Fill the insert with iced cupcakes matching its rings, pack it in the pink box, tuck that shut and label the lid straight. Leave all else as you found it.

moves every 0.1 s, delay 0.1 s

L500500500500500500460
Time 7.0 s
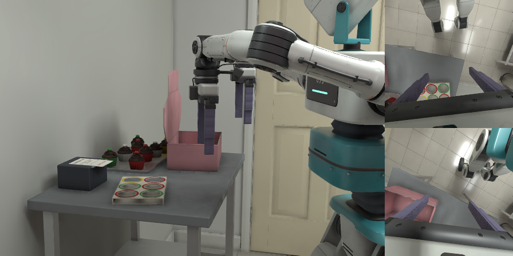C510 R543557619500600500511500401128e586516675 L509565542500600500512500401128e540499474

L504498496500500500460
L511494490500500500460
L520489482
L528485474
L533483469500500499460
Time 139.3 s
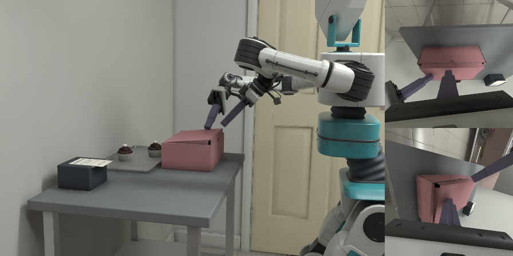C510 R514578684466566433484426435000e608538754 L528565662435574516494516401000e543502583

R499513501 L492486492513486497500
R499508501 L480493479512487497500
R499507502 L468499465510489498500
L462503459510490498500
L462504459510490498500
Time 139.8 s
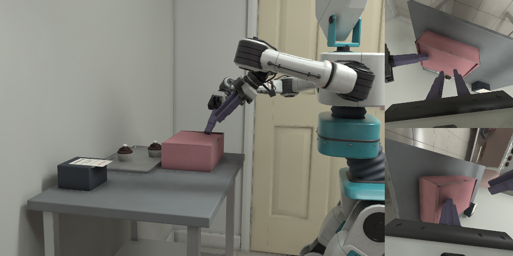C510 R514581684466565432484425436000e608539754 L518561651434574517515535407030e541504565

L462505459509489499500
L462505459509489498500
L462504459509490498500
L462504459509490499500
L462504460509490499500
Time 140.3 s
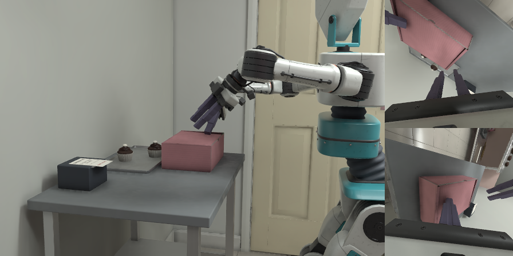C510 R514581684466565432484425436000e608539754 L497564629434573517534550420030e546512540

L462504460510490498500
L462505459510489498500e515508472
L462505459509489498500e514504477
L462504459509490498500
L462504459510490499500
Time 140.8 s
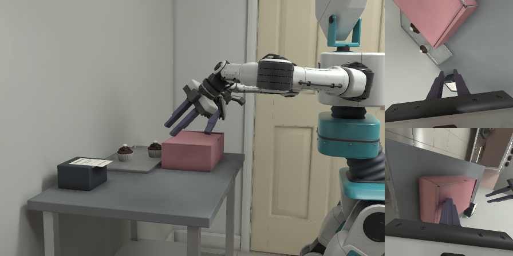C510 R514581684466565432484425436000e608539754 L476566607433572517550561438030e553516526

L462504459510490499500
L462504460509490498500
L461505460509489498500
L461508463510489498500
L460516476510489498500
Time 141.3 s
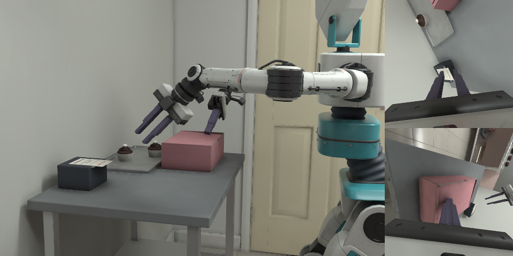C510 R514581684466565432484425436000e608539754 L456568584433572517563568462030e556520522

L462522491510489499500
L470522501508491499500
L480517504505494500500
L490509504502497500500
hold
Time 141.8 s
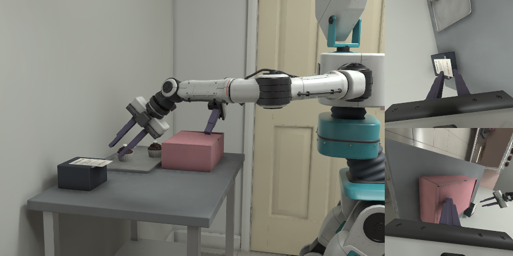C510 R514581684466565432484425436000e608539754 L440578581432571517569570482030e550525531

hold
L500501501500500500500
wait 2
L499501501
L498502501
hold
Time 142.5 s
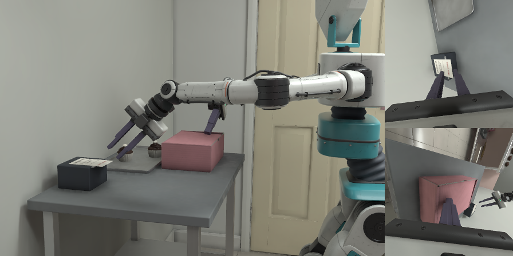C510 R514581684466565432484425436000e608539754 L440578581432571517569570482030e550525531

hold
hold
L494506502
L488512504
L485516504501500500500
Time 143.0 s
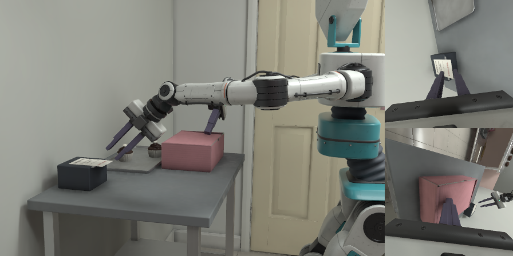C510 R514581684466565432484425436000e608539754 L437580582432571517569570482030e548526534

L484516504
L486515503
L488511503500500501470
L492503502
L496494501
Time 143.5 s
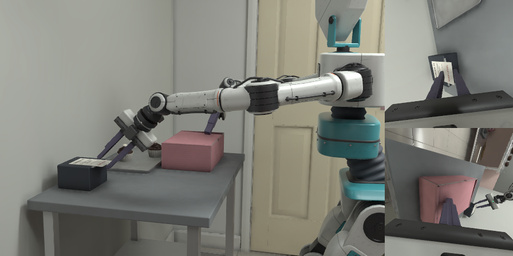C510 R514581684466565432484425436000e608539754 L431586584431570518568571483030e545530541

L497490501
L494488501500500501500
L496499502
hold
hold
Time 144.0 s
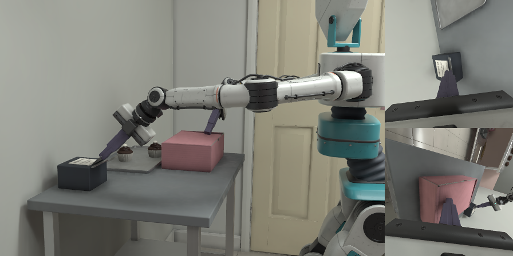C510 R514581684466565432484425436000e608539754 L430582584431570518568571483000e545528542

L500494500
L501482499
L503468499e503482493
L504461499
L505458501
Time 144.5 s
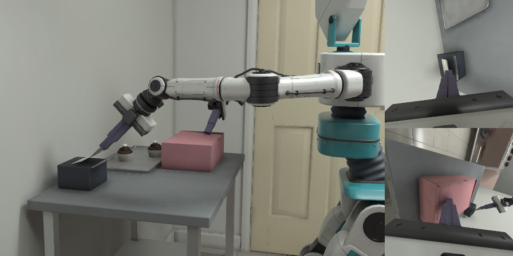C510 R514581684466565432484425436000e608539754 L432570583431570518568571483000e546522539

L508460504
L516469516
L525482529
L531494537
L533499541
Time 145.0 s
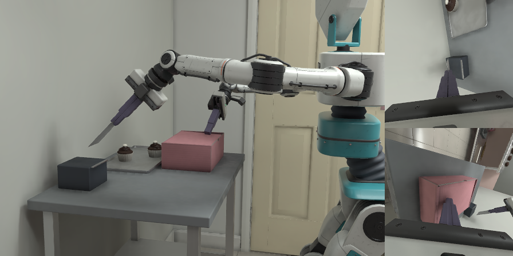C510 R514581684466565432484425436000e608539754 L443555594431570518568571483000e547515536

L533502542
L533502543
L533502543500499499500e495494512
L533502542e494493515
L533502542e493495518
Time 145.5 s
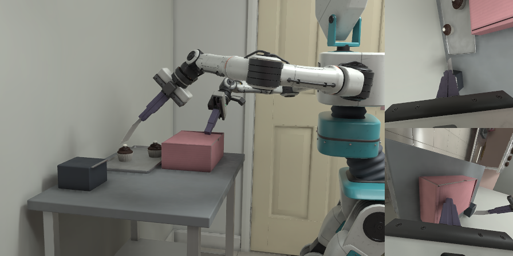C510 R514581684466565432484425436000e608539754 L461556617431570517568571483000e546513541

L533503542e493497519
L533502543e492494525
L533502543500500500500
L533502542
L533502542
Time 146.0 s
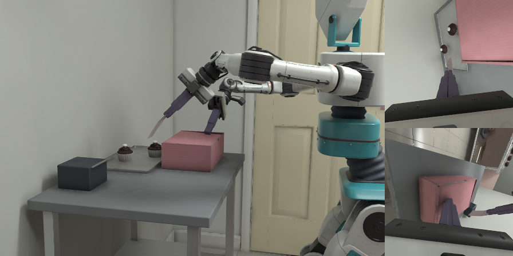C510 R514581684466565432484425436000e608539754 L480556639431570517568571484000e542510554

L533501542
L533502542
L532502540
L529502537
L522501528
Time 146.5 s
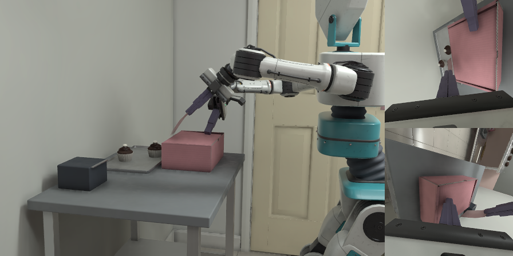C510 R514581684466565432484425436000e608539754 L498557661431570517568571483000e540509574

L514501519
L507501510
hold
hold
hold
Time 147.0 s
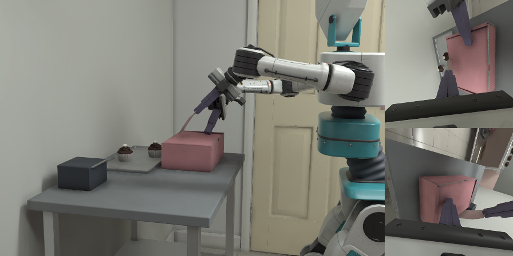C510 R514581684466565432484425436000e608539754 L503557666431570517569571484000e541509580

hold
L502509499
L505517498501500499500
L510520497
L514519497
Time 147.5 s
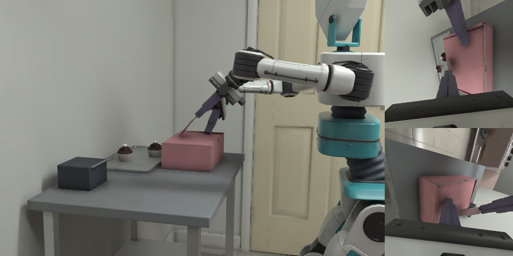C510 R514581684466565432484425436000e608539754 L505562665432571518569571484000e540511579

L515522498
L513524498
L509524499
L504524499
L501519500
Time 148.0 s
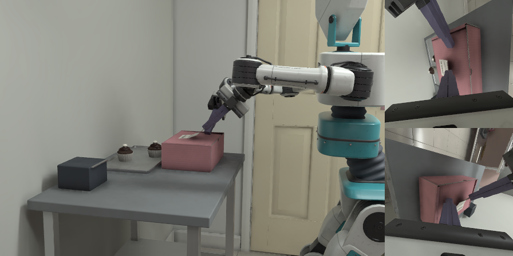C510 R514581684466565432484425436000e608539754 L511574663432571518569571484000e540517579

L500514500499500500510
L499508501
hold
hold
hold
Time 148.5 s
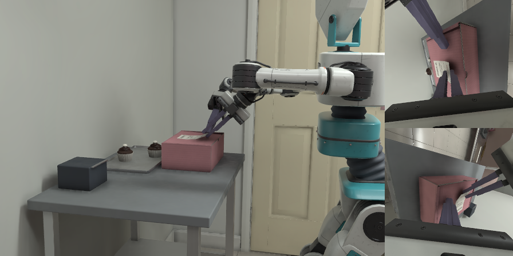C510 R514581684466565432484425436000e608539754 L511578664431571517569571484010e540519580

hold
hold
hold
L499500500
L499500499
L499500499
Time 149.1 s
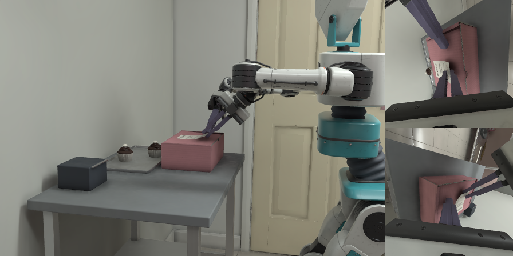C510 R514581684466565432484425436000e608539754 L511578663431571517569571484010e540519580

hold
hold
hold
L508499499500500500503
L517497497
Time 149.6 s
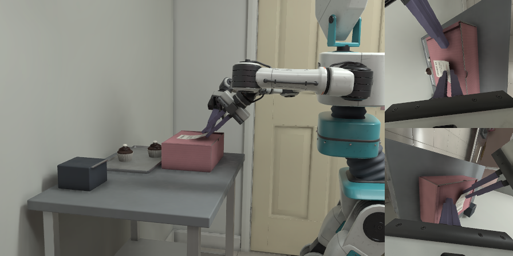C510 R514581684466565432484425436000e608539754 L512578663431571517569571484010e540519580

L521493496
L518490496
L502488500
L483490504
L465497508
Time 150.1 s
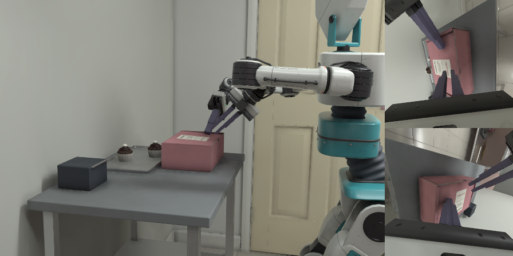C510 R514581684466565432484425436000e608539754 L518573662431571517569571484013e540516580

L453504511500499500487
L450507511
L453507511
L464505509
L475504506
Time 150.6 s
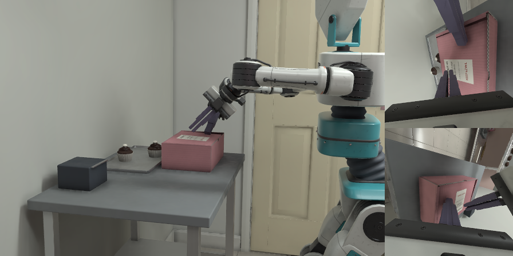C510 R514581684466565432484425436000e608539754 L494574667431571516569570484000e540518582

L487503503
hold
hold
hold
hold
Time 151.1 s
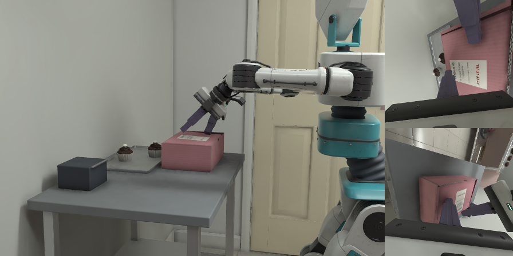C510 R514581684466565432484425436000e608539754 L490575668431571516569571484000e540519583

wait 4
L498505501
L497509502
L496510502
L496509501
L498509500
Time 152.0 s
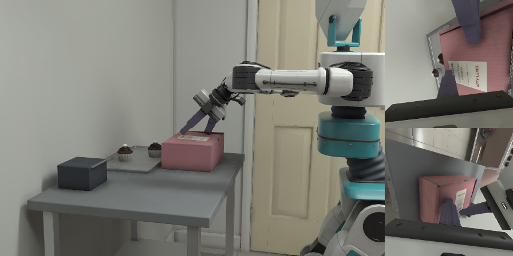C510 R514581684466565432484425436000e608539754 L489578669431571516569571484000e540521583

L499509501
L500505501
L502503500
L510496499
L519491497
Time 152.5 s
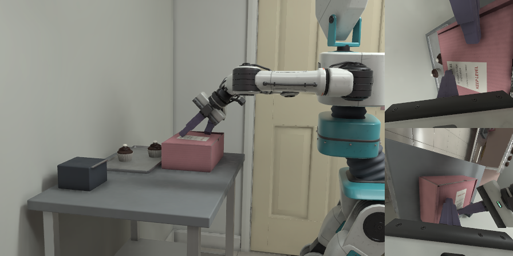C510 R514581684466565432484425436000e608539754 L489580668431570516568571484000e540521583

L522498495e499494494
L520511495e500499496
L512513498e500503500
L504508500
L502505500
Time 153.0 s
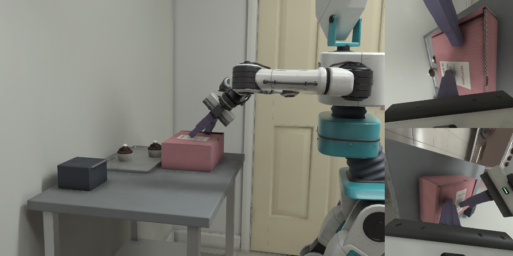C510 R514581684466565432484425436000e608539754 L498580666430570517568572485000e540520581

L504503499
L512496498
L520492496
L522498496
L520511496
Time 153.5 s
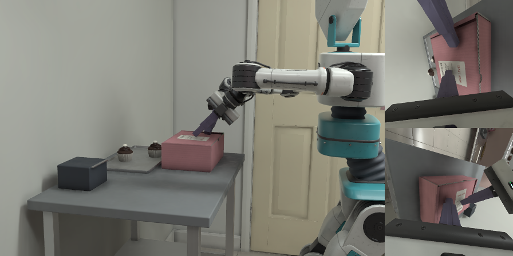C510 R514581684466565432484425436000e608539754 L504578665431570517569571484000e540519580

L512513497
L503507499
L502506500
hold
hold
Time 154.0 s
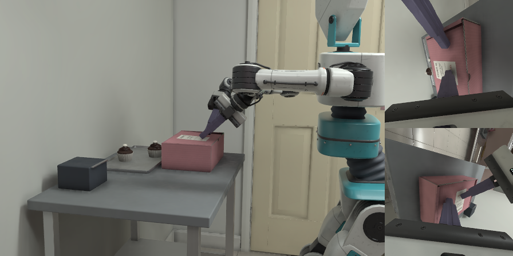C510 R514581684466565432484425436000e608539754 L508580664430569517568572485000e540520581

R499496501 L502495500
R501484502501501500540 L502483498499500498540
R507467506501501500540 L504466492500500499540
R514455511500500500540 L509457484500500499540
R521455515500500500540 L512457477500500500540
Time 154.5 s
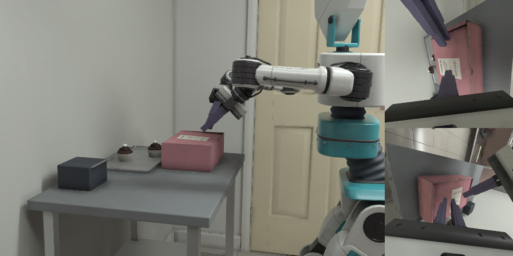C510 R517569687466566433483426435034e611534756 L511568661431571517569571484013e540513576

R524461517500500500535e523482513 L513462474499500500540
R520471514 L512471478499500500535
R514481509500499500500 L508481485
R507491504 L503491493
L500497498
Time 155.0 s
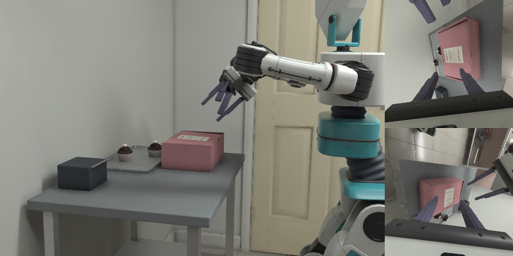C510 R527555693466566433484426435069e619528760 L516554651431571517569571484069e541506568

hold
hold
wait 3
L501500500
hold
hold
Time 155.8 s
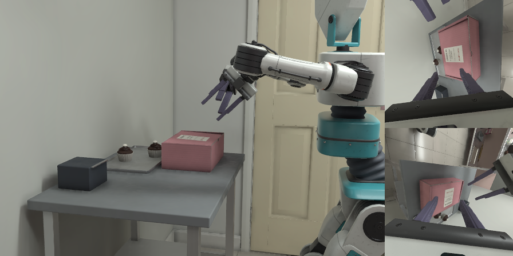C510 R526555693466566433484426435069e619528760 L516554651431571516569571484069e541506568

hold
hold
hold
hold
hold
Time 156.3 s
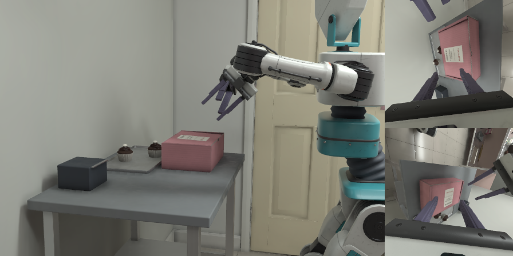C510 R526555693466566433484426435069e619528760 L516554651431571516569571484069e541506568

hold
hold
hold
hold
hold
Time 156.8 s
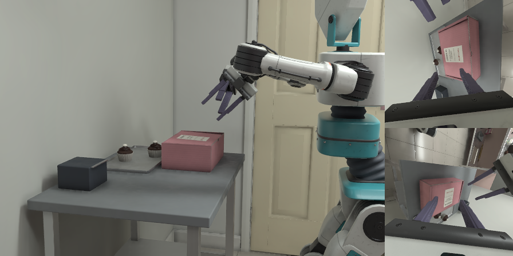C510 R526555693466566433484426435069e619528760 L516554651431571516569571484069e541506568

done
